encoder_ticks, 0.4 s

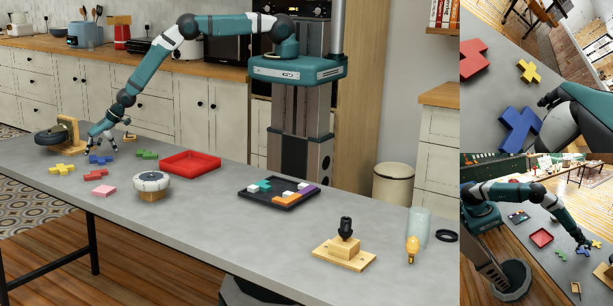R joints 43 81 61 0 -13, 573 -474 893, -8 -11 -99, 84 -54 0, 69, tips 15 -12 123, 16 101 125, 6 43 74. Torso joints 864. Base. Camera 1722 1195 1561, -71 -62 -33, -66 76 -1
2541,2973,2747,2045,1899,69,15,-12,123,16,101,125,6,43,74,864,0,0,2048

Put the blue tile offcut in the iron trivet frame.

2540,2986,2737,2043,1900,69,15,-12,123,15,104,124,6,43,74,864,0,0,2048
